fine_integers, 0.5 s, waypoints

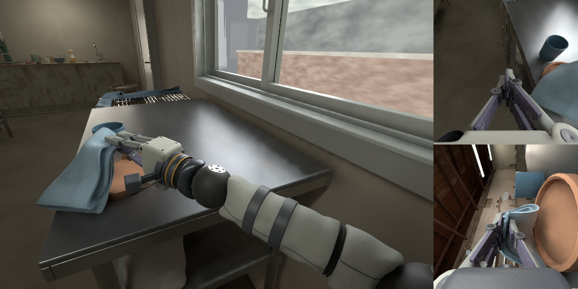R 440 362 102, 18 98 10, 1 10 -99, 10. L 270 558 161, 59 41 -69, 57 -82 0, 0. Head 21 25. Camera 142 32 285, 85 32 -43, 35 -94 0
43952,36161,10233,-14620,1385,-1403,1047,27006,55845,16141,-25691,-8089,-10924,0,3602,4411

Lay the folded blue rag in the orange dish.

45829,37618,10633,-14054,1584,-1914,553,26990,55849,16142,-25690,-8092,-10924,0,3609,4420
